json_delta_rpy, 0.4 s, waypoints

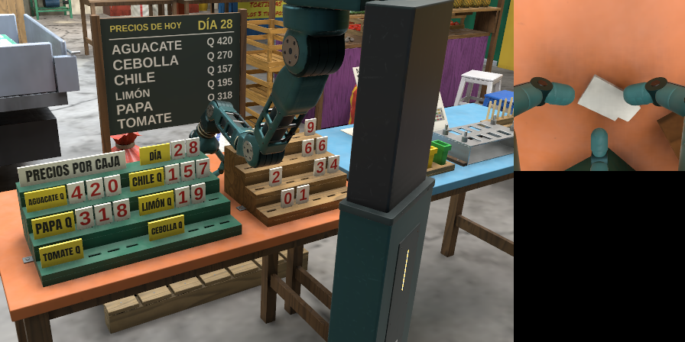R 562 -202 23, 0 0 -100, -100 6 0, 53, tips 0 -35 140, 30 17 140, -30 17 140. Base. Camera -473 965 709, 53 -75 -39, -81 -59 2

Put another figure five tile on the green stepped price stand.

{"arm": {"position": {"x": 1.0, "y": -0.9, "z": -20.9}, "rotation": {"roll": 0.1, "pitch": 0.0, "yaw": -0.6}, "thumb": {"thumb_x": 0.0, "thumb_y": -0.3, "thumb_z": 0.7}, "index": {"index_x": 0.3, "index_y": 0.0, "index_z": 0.1}, "middle": {"middle_x": -0.1, "middle_y": -0.1, "middle_z": 0.4}}}
